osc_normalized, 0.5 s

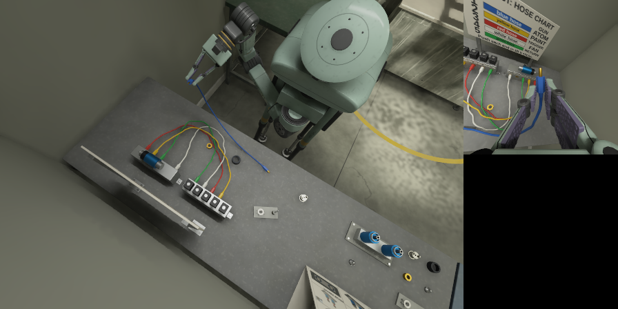R 456 -362 380, 79 -29 -54, -1 -88 47, 14. Base. Camera 835 -5 968, -34 -15 -93, -54 84 7

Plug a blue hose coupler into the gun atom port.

[0.228, -0.293, -0.643, 0.212, 0.342, -0.168, 0.99, 0.000, 0.000, 0.000]
